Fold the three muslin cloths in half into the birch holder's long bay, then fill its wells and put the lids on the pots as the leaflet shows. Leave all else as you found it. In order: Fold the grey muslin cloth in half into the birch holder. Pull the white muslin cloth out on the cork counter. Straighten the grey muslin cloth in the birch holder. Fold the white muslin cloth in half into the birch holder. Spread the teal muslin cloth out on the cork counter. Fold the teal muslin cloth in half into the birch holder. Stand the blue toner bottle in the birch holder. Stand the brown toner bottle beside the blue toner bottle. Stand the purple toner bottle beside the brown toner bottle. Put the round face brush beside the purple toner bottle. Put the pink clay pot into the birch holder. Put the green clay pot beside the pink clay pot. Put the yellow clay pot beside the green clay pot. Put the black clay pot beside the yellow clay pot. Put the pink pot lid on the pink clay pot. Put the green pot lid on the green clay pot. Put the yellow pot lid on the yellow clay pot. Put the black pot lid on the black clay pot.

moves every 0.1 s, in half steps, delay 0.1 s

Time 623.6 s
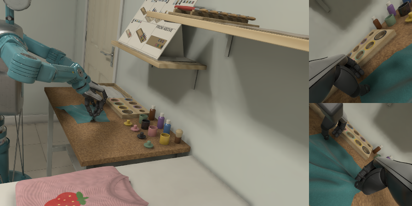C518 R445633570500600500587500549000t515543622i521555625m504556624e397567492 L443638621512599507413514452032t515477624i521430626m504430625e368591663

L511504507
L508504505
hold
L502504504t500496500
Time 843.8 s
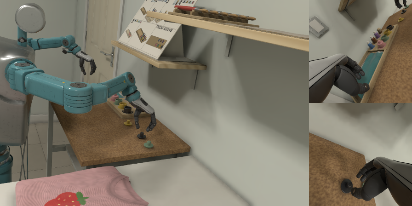C518 R509628534499600500599501489030t516524624i521569626m504569625e448582473 L412612682517598500402517502023t515472624i521435625m504434625e311586695

R529506438
R522504452
R516504467
R509502481
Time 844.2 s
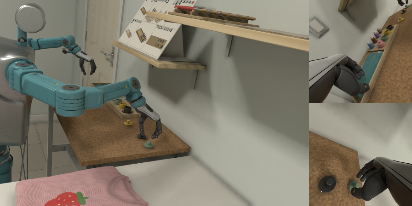C518 R514629524499600500599501489030t516524624i521569626m504569625e444582469 L412612682517598500402517502023t515472624i521435625m504434625e311586695

hold
hold
hold
R500504500
R502510498500500498500
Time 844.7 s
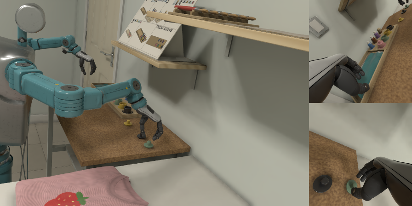C518 R515629523499600500599501489030t516524624i521569626m504569625e444583468 L412612682517598500402517502023t515472624i521435625m504434625e311586695

R502516498
R502520498
R502522498
R502522498
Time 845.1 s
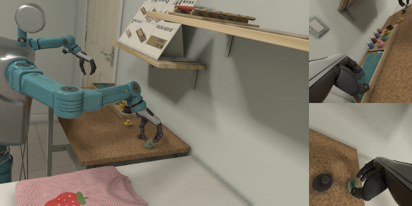C518 R515632522500600500599500489030t516524624i521569626m504569625e444583468 L412612682517598500402517502023t515472624i521435625m504434625e311586695

R500518500
R500514500
hold
R500502500
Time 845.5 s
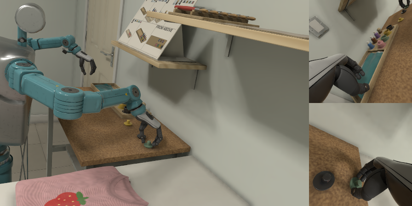C518 R515636522500600500599500489030t516524624i521569626m504569625e444584468 L412612682517598500402517502023t515472624i521435625m504434625e311586695

hold
hold
Rt500505500i500494500m500495500
hold
Ri500494500m500495500
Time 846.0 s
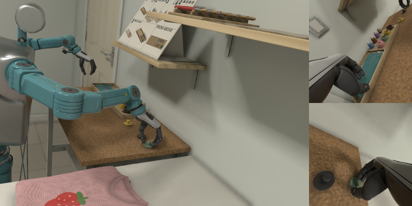C518 R515636522500600500599500489026t516526624i521567626m504567625e444584468 L412612682517598500402517502023t515472624i521435625m504434625e311586695

Rt499504500i500499499m500495500
Rm500495500
Rt500504500m500495500
Rt500504500i500501500m500495500
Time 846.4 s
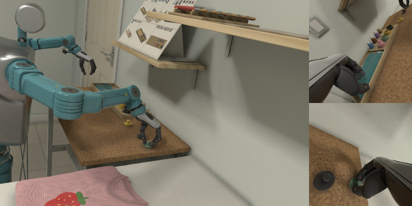C518 R515636522500600500599500489017t515530624i521564625m504561625e444584468 L412612682517598500402517502023t515472624i521435625m504434625e311586695

Rt500504500m500495500
Rt500505500i500501501m500495500
Rt500502499m500499499
Rt500507498i499496499m501498498
Rt501511496i499493498m501496498
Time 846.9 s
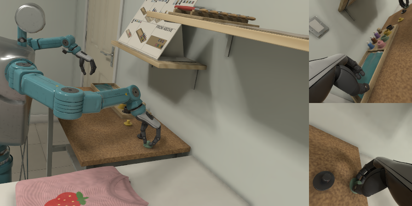C518 R515636522500600500599500489014t515533625i521566626m504557626e444584468 L412612682517598500402517502023t515472624i521435625m504434625e311586695

Rt501513496i499493498m501495498
Ri500495499m500494498
Rt499510497m500493497
Ri500496499
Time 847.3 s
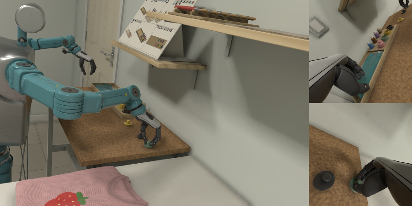C518 R515636522500600500599500489008t517536624i521560624m504558626e444584468 L412612682517598500402517502023t515472624i521435625m504434625e311586695

Rt499510497m500492497
Rt498507498i500499499m500494498
hold
hold
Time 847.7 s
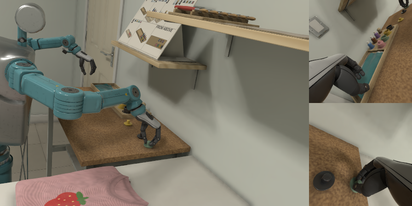C518 R515636522500600500599500489008t517535624i521559624m504557625e444584468 L412612682517598500402517502023t515472624i521435625m504434625e311586695

R500488500i500499500
R500474500
R498456504e502482502
R495448512
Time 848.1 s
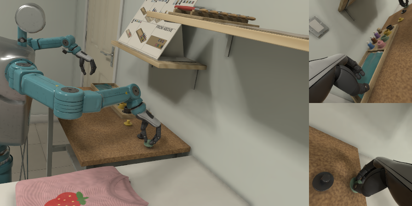C518 R515633522500600500599500489008t516535624i521560624m503558626e444584468 L412612682517598500402517502023t515472624i521435625m504434625e311586695

R487454537t498508497i500498499m501493497
R475470564
R468484579t498509497
R466492583
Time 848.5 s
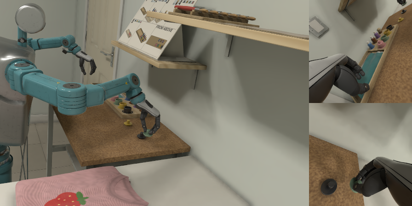C518 R512624529500600500599500489008t516535624i521559624m504558626e446581471 L412611682517598500402517502023t515472624i521435625m504434625e311586695

R466494585i500498500
R466494585t499510497e530488554
R466494585t499511497i500497499m501492496
R466494585
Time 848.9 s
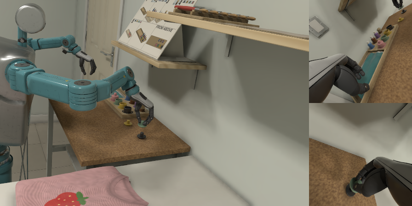C518 R505623547500600500599500489008t516536624i521559624m504558626e452579481 L412612682517598500402517502023t515472624i521435625m504434625e311586695

R466496585
R466496585
R466494585e520490575
R466494585e516488577
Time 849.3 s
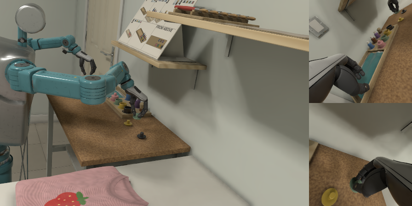C518 R497622567500600500599500489008t516536624i521559624m504558626e459578500 L412612682517598500402517502023t515472624i521435625m504434625e311586695

R466494585e512490579
R466496585e508494582
R464496583e504496580
R464498583e498496582
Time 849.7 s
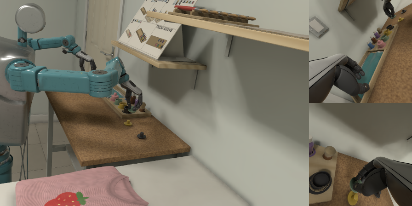C518 R490621583500600500599500489008t516536624i521559624m504558626e460576512 L412612682517598500402517502023t515472624i521435625m504434625e311586695

R462500583e494498581
R462500583e488496585
R462500583
R462500583
